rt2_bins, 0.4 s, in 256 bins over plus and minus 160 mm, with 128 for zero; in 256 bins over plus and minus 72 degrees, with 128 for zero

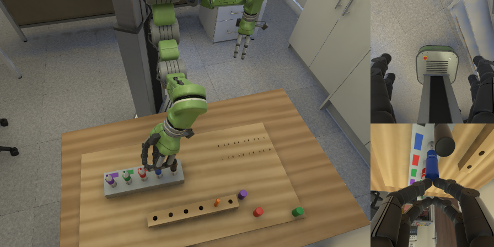R 193 -678 172, -35 -35 -87, 71 -70 0, 0, tips 18 -7 146, 18 9 147, -18 7 147, -18 -7 147. L 384 59 79, 0 0 -100, 0 -100 0, 126, tips 18 74 147, 18 -74 147, -18 -74 147, -18 74 147. Base. Camera 354 -933 831, -13 53 -84, 96 26 2

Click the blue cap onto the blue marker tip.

0 127 129 112 128 128 128 254 129 133 125 128 120 124 128 120 124 128 136 124 128 129 128 128 128 128 0 128 128 128 128 128 128 128 128 128 128 128 128 128 128 128
